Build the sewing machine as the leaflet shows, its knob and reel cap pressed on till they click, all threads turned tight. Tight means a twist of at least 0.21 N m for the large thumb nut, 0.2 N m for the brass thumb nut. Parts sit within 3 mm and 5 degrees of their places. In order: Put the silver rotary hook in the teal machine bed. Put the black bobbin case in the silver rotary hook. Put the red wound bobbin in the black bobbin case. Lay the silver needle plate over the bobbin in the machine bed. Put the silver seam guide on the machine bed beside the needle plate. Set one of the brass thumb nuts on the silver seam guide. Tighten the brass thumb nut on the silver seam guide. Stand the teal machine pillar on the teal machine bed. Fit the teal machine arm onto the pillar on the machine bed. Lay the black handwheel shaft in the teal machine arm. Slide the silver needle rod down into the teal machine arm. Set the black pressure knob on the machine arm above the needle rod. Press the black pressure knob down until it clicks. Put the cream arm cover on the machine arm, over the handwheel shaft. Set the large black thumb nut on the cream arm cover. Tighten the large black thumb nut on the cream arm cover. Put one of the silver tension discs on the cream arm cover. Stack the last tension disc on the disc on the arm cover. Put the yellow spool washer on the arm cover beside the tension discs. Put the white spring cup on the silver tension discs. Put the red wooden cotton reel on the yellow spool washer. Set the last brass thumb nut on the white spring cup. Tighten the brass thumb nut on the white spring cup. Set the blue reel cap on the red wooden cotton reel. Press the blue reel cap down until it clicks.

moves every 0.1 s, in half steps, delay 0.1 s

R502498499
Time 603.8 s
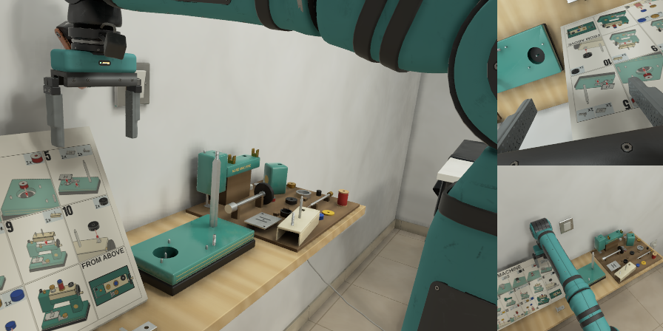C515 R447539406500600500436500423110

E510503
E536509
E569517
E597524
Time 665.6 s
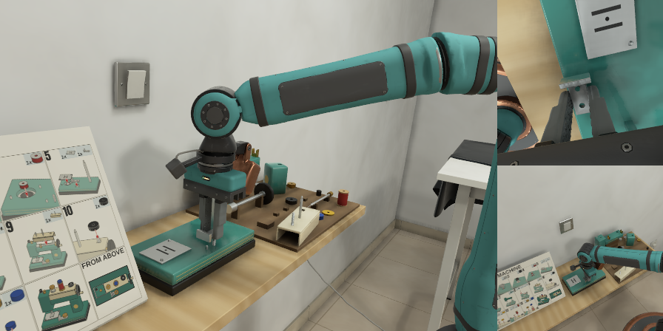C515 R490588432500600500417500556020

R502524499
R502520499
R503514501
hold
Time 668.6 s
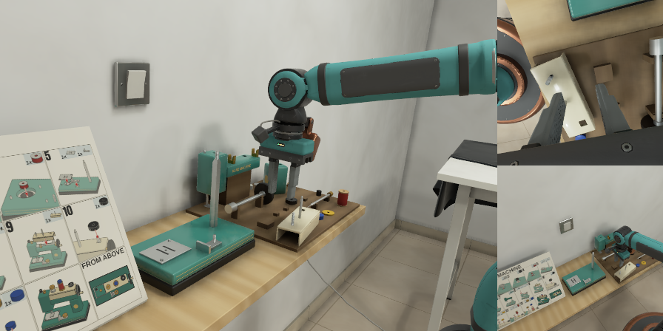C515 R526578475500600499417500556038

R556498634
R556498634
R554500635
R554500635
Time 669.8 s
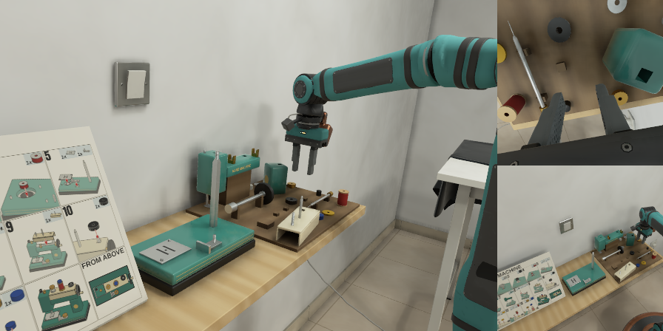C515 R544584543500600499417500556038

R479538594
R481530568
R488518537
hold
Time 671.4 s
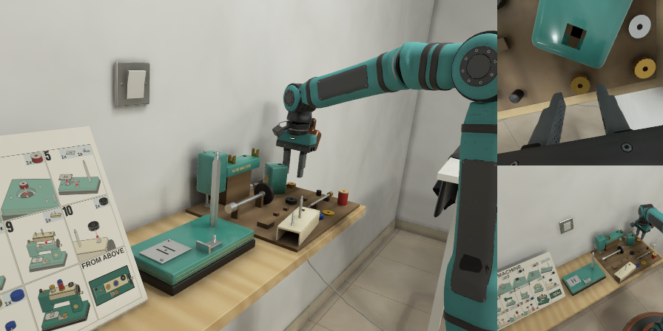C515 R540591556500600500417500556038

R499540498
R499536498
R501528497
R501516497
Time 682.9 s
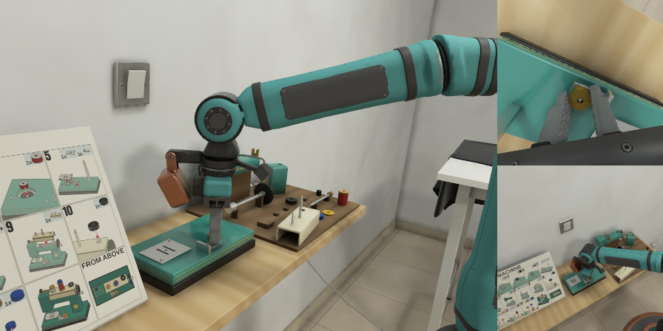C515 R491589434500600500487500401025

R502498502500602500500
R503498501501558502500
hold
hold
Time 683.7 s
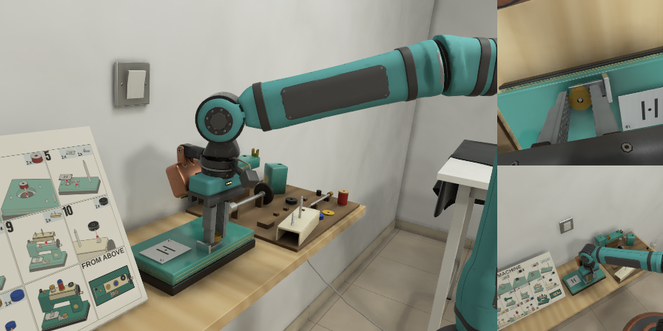C515 R491589434500600500448500415028

R503498501500368500500
R503498501500356500500
R504496499500352500500
R502496500500352500500
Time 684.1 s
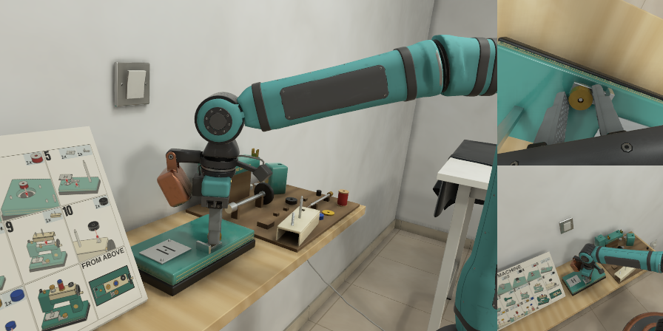C515 R491590435500600500521500402030

R502496500500352500500
R502498501499352502500
R503498500499352502500
R503498500500360500500
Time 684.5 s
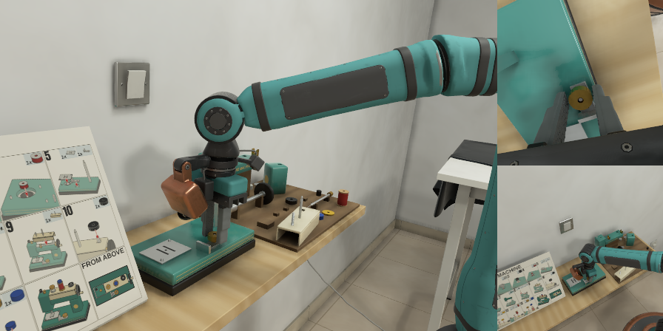C515 R491590435500600500587500451030

R503496501500398500500
R503498501500450500486
R502498500500524500500
R502498500500586500500
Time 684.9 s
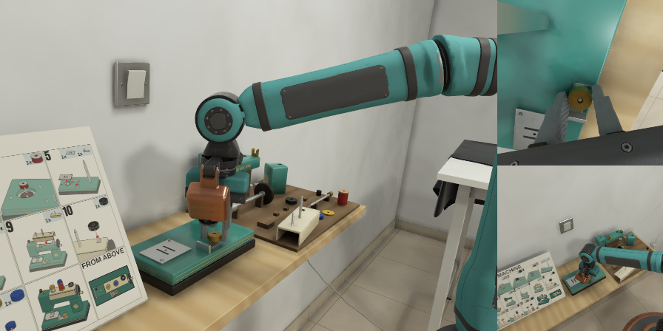C515 R491589435500600500599500490024

R502498500500626500500
R502498499500642500500
R502498499500646500500
R503498500500648500500
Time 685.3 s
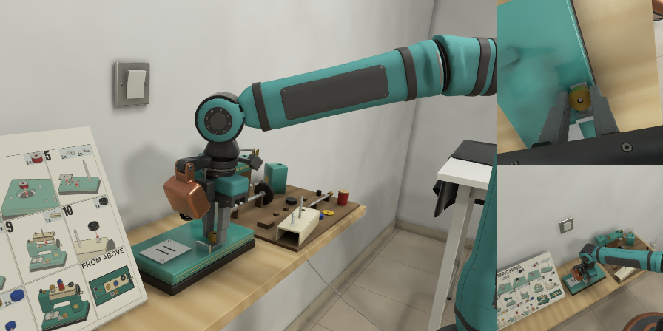C515 R491589435500600500572500431024

R503498500500648500500
R502498501500648500500
R502498501500648500500
R502498500502642502500
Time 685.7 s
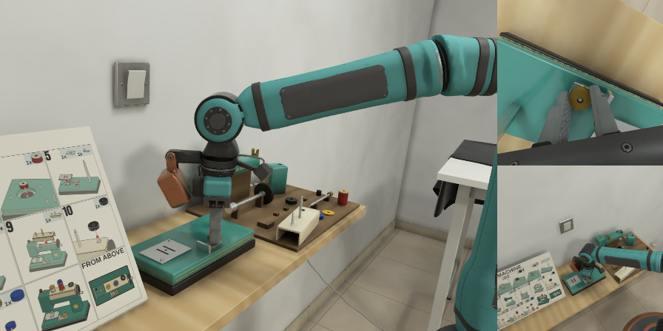C515 R491590434500600500497500400024

R502498502502602502490
R503498501501550502510
R503498501500476500507
R503498501500414500500
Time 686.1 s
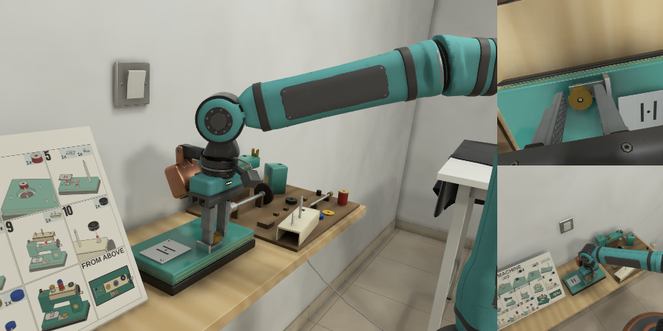C515 R491590435499600500450500413033

R502498499500374500500
R502498499500358500500
R502496500500354500500
R502496500500352500500
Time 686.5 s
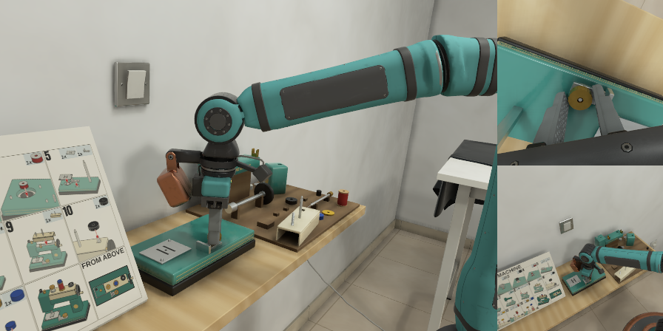C515 R491590434500600500521500402031

R502496500500352502500
R502498501499352502500
R504498501500352500500
R503498500500360500500
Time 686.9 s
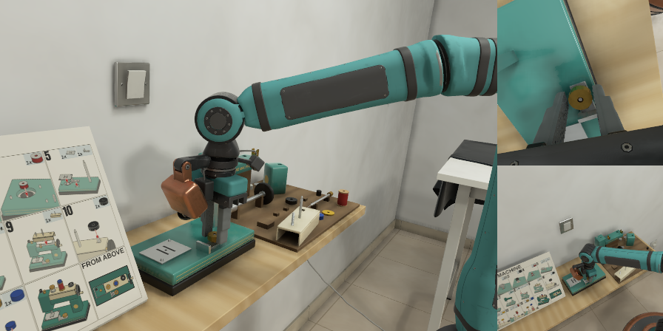C515 R491590434500600500581500442031

R503498501500398500500
R503498501500450500486
R502498502500524500500
R502498500500586500500
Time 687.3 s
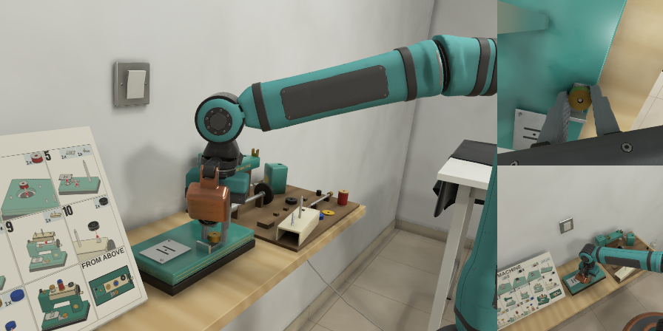C515 R491590435500600500599500487025

R502498500500626500500
R502498499500642500500
R503498501500646500500
R503498500500648500500
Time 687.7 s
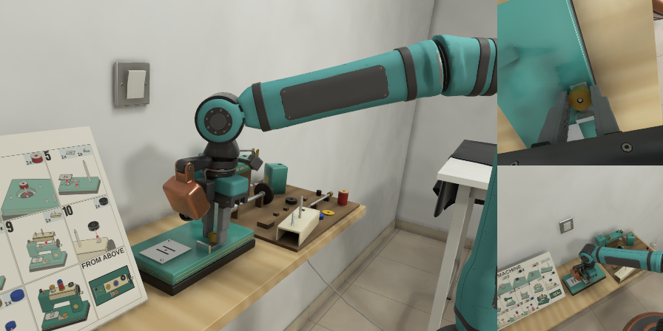C515 R491590434500600500564500424025

R503498500500648500500
R502498501500648500500
R502498501500648500500
R502498500500640500500
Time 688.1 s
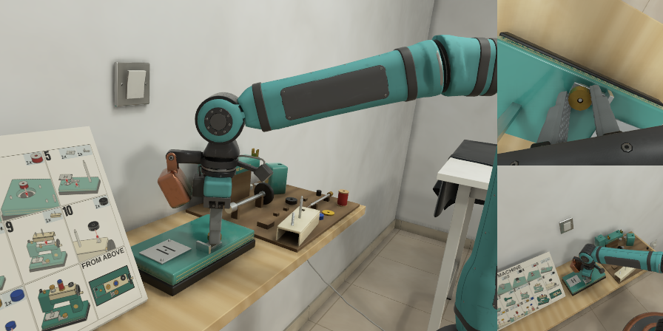C515 R491590434500600500497500400025

R502498502500602500500
R503498501500558500500
hold
hold
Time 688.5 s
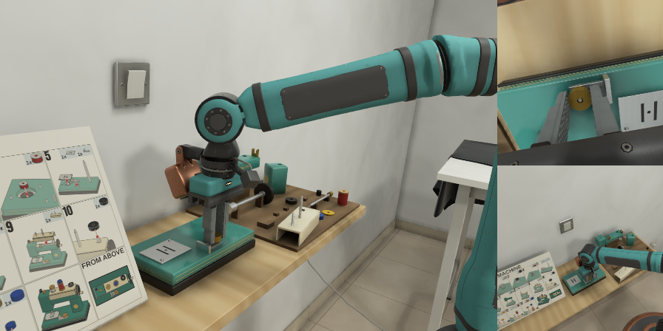C515 R491590434500600500445500417025

hold
hold
R501498502500452500510
R501498502500406500505
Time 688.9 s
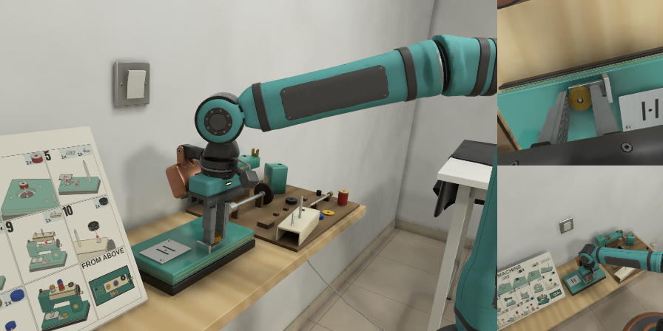C515 R491590434500600500448500415028

R503496501500368500500
R502496499500356500500
R504496499500352500500
R502496500500352500500
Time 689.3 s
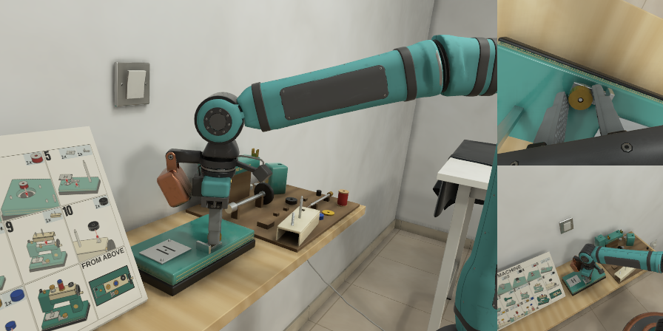C515 R491590434500600501521500402030

R502496500500352500500
R502496501499352502500
R502498501499352502500
R503498500500360500500
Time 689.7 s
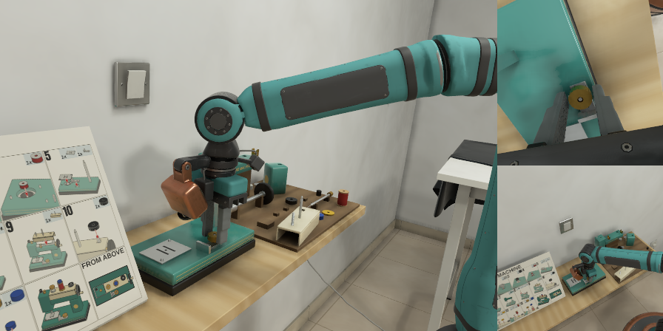C515 R491589434499600500581501442030

R503498501500398500500
R502498499499450498486
R502498500500524500500
R502498500500586500500
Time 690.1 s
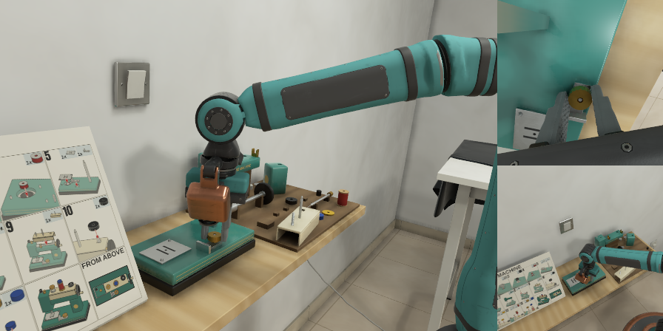C515 R491590435500600500599500487024

R502498500500626500500
R502498499500642500500
R503498501500646500500
R503498500500648500490
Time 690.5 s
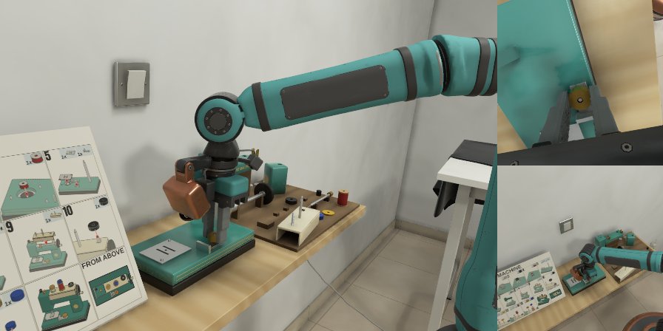C515 R491590435500600500564500424023

R503498500500648500500
R502498501500648500500
R502498501500648500500
R502498500500642500500
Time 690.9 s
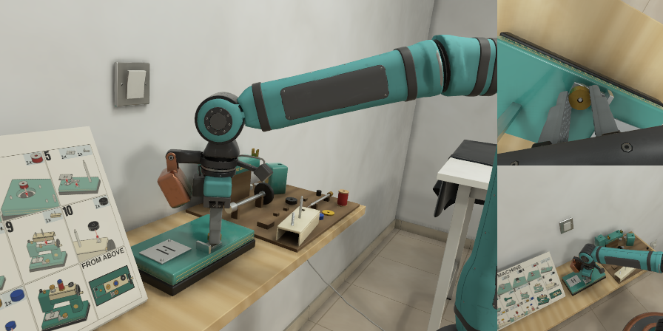C515 R491590434500600500497500400023

R502498502500602500500
R503498501500550500510
R503498501500476500507
R503498501500414500500
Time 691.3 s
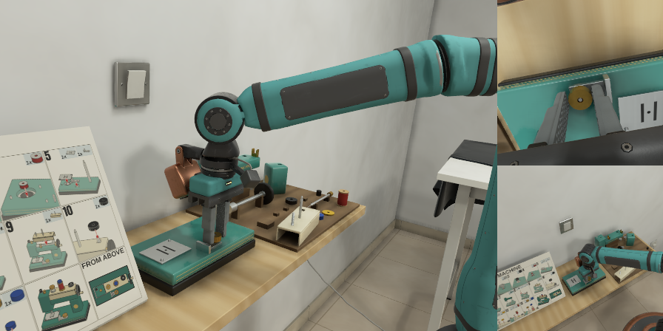C515 R491590435500600500447500415033

R502496499500374500500
R502496499500358500500
R502496500500354500500
R502498500500352502500
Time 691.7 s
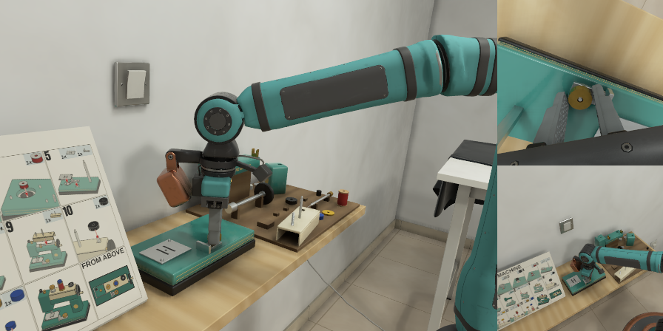C515 R491590434500600500521500402030

R502498500500352502500
R504498502500352500500
R503498502500352500500
R503498500500360500500
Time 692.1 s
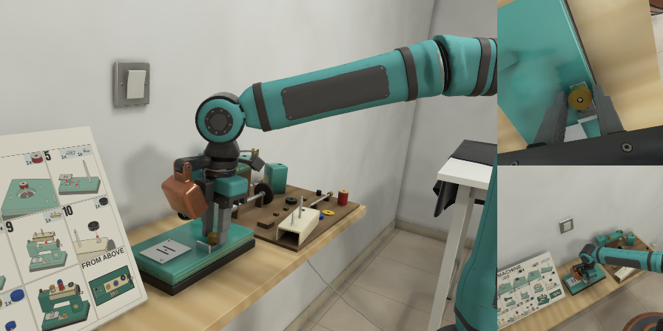C515 R491590435499600501581501442030

R503498501500398500500
R502496499500450500486
R502498500500524500500
R502498500500586500500
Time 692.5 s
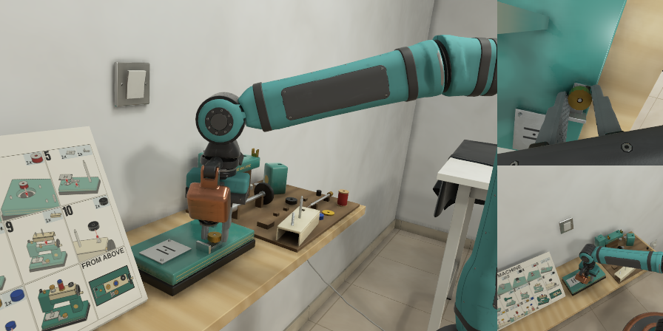C515 R491590435499600500599501490025

R502498500500626500500
R502498499498642501500
R502498499498646501500
R503498500500648500500
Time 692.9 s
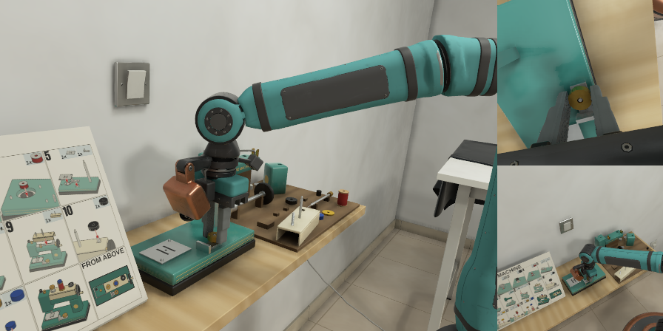C515 R491590435500600500572500431025

R503498500500648500500
R502498501500648500500
R502498501500648500500
R502498500500640500500
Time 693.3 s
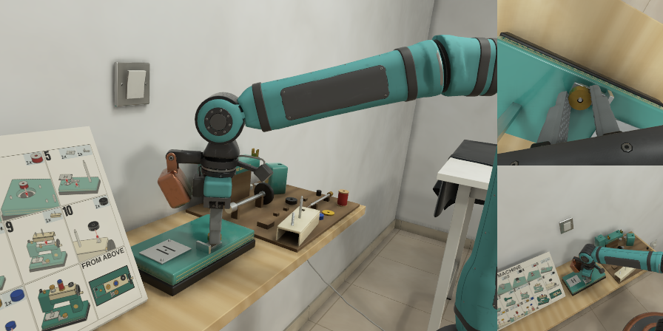C515 R491590434500600500487500401025

R502498502500602500500
R503498501500558500500
hold
hold
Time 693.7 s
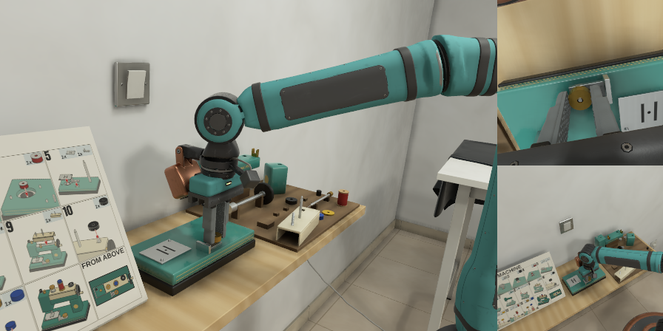C515 R491590434500600500446500416025

hold
hold
R501498502500452500510
R501498502498406501505
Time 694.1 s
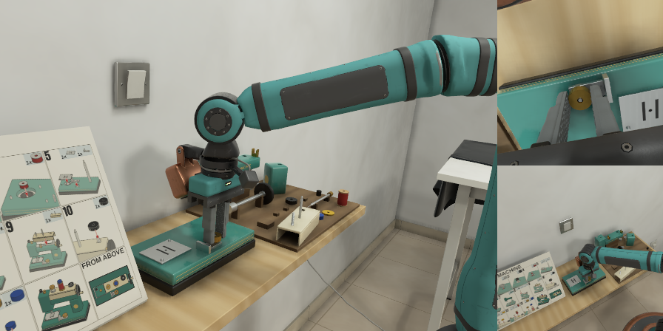C515 R491590434500600500445500417025

R501498502498368501500
R503496501501356502500
R504496499500352502500
R504496500500352500500
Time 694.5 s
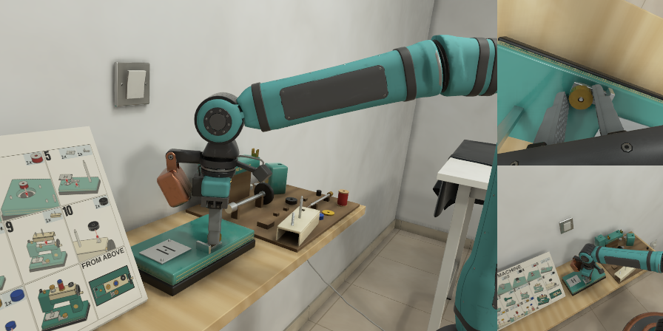C515 R491590435500600500522500402030

R502498500500352500500
R502498501500352500500
R503498500500352500500
R503496500500360500500
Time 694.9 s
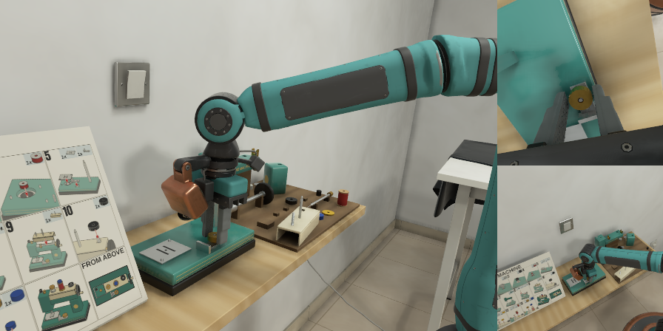C515 R491590435500600500581500442030

R502496499500398500500
R502496499500450500486
R502498500500524500500
R502498500500586500500
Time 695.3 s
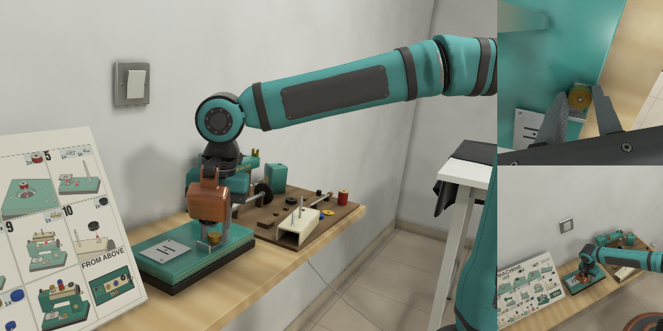C515 R491589434500600500599500487024

R502498502500626500500
R502498501500642500500
R503498501500646500500
R503498500500648500500
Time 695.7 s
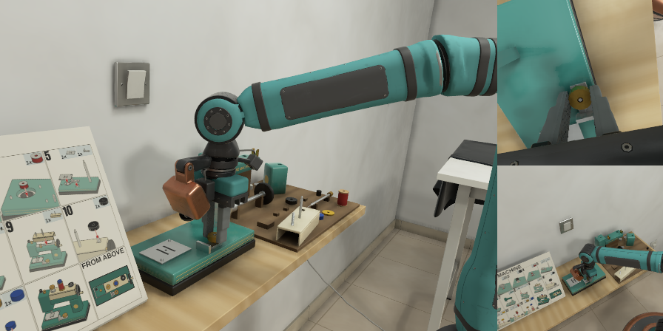C515 R491590435500600500564500424024

R503498500499648502490
R502498501499648502500
R502498501500648500500
R502498500500642500500
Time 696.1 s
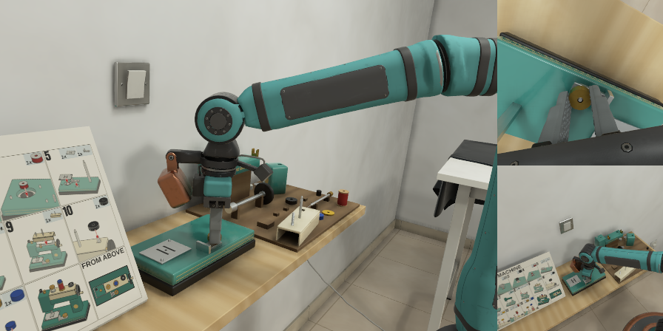C515 R491590434500600500487500401023

R502498502500602500500
R503498501500550500510
R501498502500476500507
R503498501500416500500
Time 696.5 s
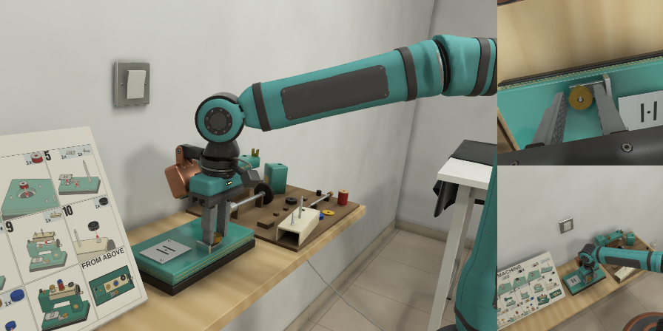C515 R491590435500600500447500415032

R502498499501374502500
R502498499501358502500
R502498500500352500500
R502498500500352500500
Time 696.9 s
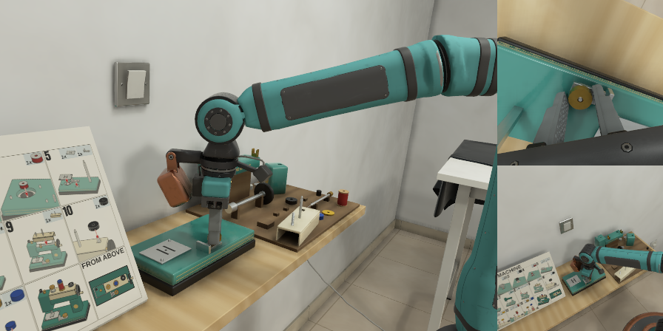C515 R491590434500600500521500402030

R502498500500352500500
R504496502500352500500
R504496501500352500500
R503496500500360500500
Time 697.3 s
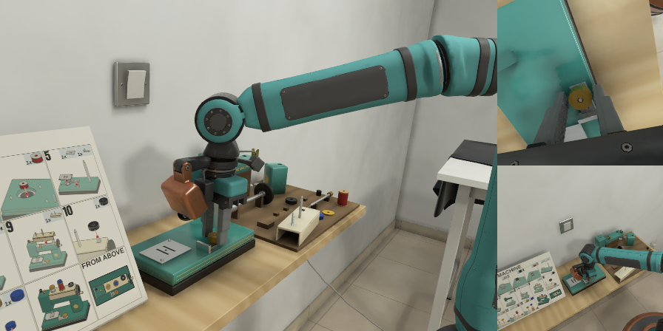C515 R491590435500600500587500451030

R502498499500398500500
R502498499500450500486
R502498500500524500500
R502498502500586500500
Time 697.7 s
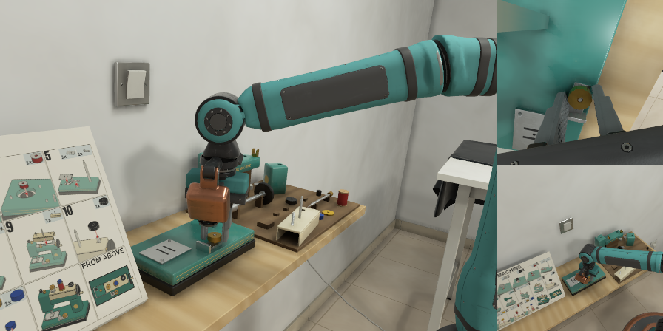C515 R491590434500600500599500487025

R502498502500626500500
R502498501500642500500
R503498501500646500500
R503498500500648500500
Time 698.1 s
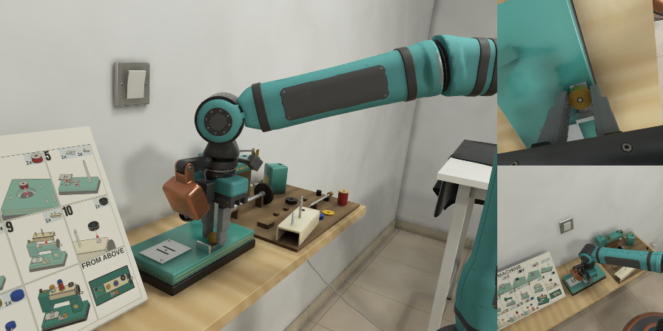C515 R491590434500600500572500431025

R503498500500648500500
R502498501500648500500
R502498501500648500500
R502498500500642500500
